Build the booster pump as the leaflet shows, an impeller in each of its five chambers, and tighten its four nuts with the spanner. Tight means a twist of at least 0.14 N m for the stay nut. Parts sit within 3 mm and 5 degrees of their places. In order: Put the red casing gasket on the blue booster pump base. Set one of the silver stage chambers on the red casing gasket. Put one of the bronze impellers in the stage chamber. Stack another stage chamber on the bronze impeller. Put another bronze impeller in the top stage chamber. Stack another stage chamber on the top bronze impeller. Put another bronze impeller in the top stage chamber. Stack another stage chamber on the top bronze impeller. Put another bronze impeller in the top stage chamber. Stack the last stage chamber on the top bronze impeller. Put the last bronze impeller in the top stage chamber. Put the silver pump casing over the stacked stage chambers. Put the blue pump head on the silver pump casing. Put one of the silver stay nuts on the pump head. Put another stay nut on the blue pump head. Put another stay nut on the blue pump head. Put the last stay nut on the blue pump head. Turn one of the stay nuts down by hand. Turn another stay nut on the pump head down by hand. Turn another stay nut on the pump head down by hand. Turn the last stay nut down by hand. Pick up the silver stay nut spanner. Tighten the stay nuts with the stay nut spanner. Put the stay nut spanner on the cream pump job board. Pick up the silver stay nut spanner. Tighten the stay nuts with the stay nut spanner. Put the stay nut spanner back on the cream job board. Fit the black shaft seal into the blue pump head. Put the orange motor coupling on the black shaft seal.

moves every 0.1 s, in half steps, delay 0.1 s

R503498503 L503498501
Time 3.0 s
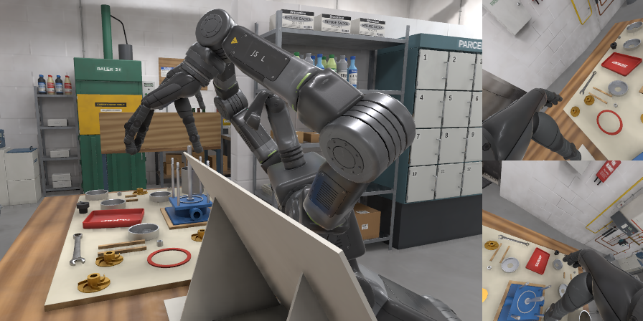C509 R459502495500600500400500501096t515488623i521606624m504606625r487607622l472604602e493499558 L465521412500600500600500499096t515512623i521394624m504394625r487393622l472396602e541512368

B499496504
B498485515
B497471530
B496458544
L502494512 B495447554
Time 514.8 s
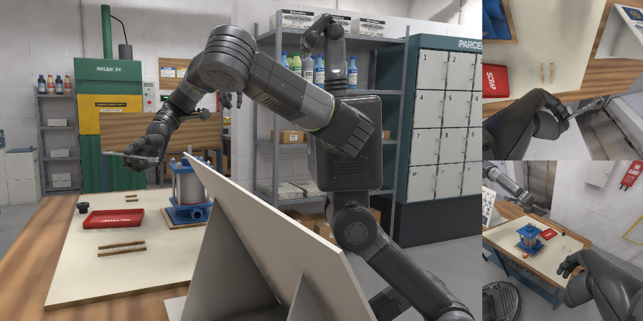C509 R496502596519593468412501452024t515527624i524566626m506567625r490540566l479539559e563508641 L439529440451501413502400498000t515459624i523445625m506445624r490457556l478458551e494480419

B466472511
B458466513
B453462515
B451460515
Lt501483493m500509496 B451460515
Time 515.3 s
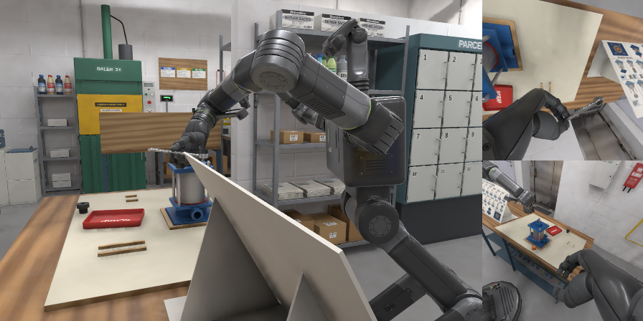C509 R515501608519593469414500448024t515527624i524566626m506567625r490540566l479539559e578508654 L466528449455500410502400499000t515459624i523445625m506445624r490457556l478458551e518480429

B454462515
B460468514
B467473511
B475480508
B487489504
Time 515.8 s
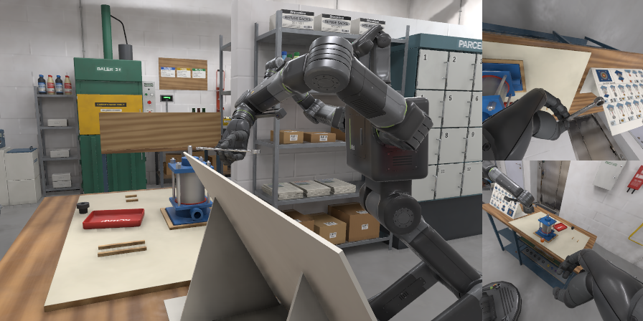C509 R534501621521593469417500444024t515527624i524566626m506567625r490540566l479539559e595508670 L492528459460500408502400499000t514459624i523445625m507445625r490457556l478458551e547480443

hold
hold
L496502495500498500500
hold
hold
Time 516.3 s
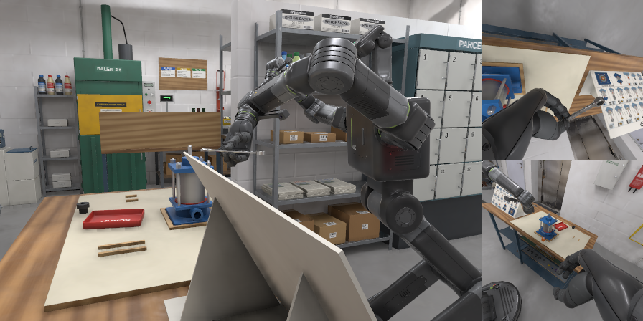C509 R534502621522593470417501444024t515527624i524566626m506567625r490540566l479539559e597508672 L493529459461500408502400499000t514459624i523445625m507445625r490457556l478458551e551480445

hold
L502498499
hold
hold
hold
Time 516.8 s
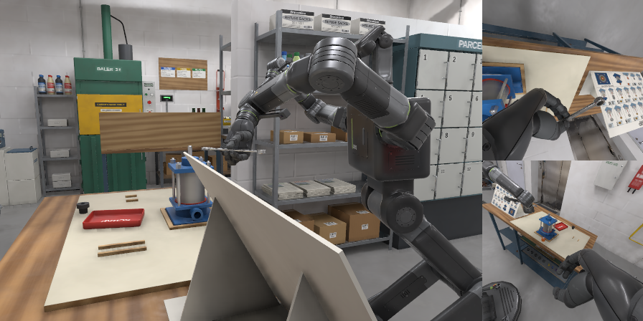C509 R535502622521593470417501444024t515527624i524566626m506567625r490540566l479539559e597508672 L494528460461500408502400499000t514459624i523445625m507445625r490457556l478458551e551480445

hold
L505498507
L508498516500498500500
L510500528500496500500
L512500540500494500500
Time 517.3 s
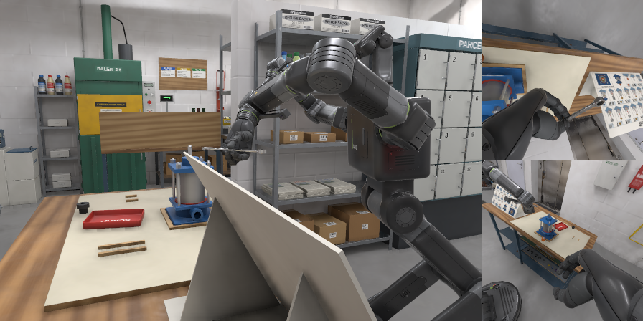C509 R535502622521593470417501444024t515527624i524566626m506567625r490540566l479539559e597508672 L495528462462500408502400499000t514459624i523445625m507445625r490457556l478458551e550480446

L516504558499490503500e482484562
L522510575499486503500e479478584
L524518587499484503500e478478605
L524528587498482501500t502483493m498510495e476498600
L522540573498484501500
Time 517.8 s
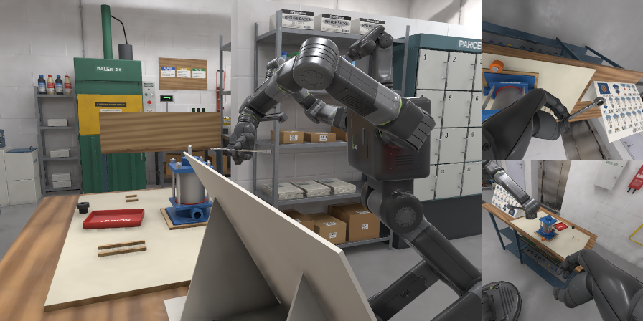C509 R535502622521593470417501444024t515527624i524566626m506567625r490540566l479539559e597508672 L499531479471499404504400500000t514459624i523445625m507445625r490457556l478458551e545477462

L517548553498486501500
L508546529501492502500
L502538512501496502500
L494526502
L491516499
